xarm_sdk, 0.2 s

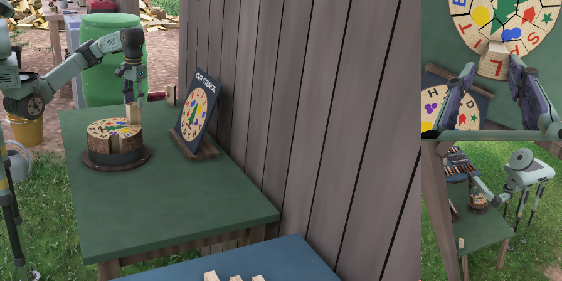R 613 -142 216, -1 0 -100, -45 89 1, 48. Base. Camera 232 -1570 775, 40 80 -44, 90 -43 4
arm.set_servo_cartesian([612.8, -142.1, 216.5, 179.6, -0.3, -153.0])
arm.set_gripper_position(341)
base.move(0.0, 0.0, 0.0)

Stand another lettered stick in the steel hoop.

arm.set_servo_cartesian([611.2, -142.3, 177.3, 179.6, -0.3, -153.0])
arm.set_gripper_position(300)
base.move(-0.1, 0.0, 0.0)
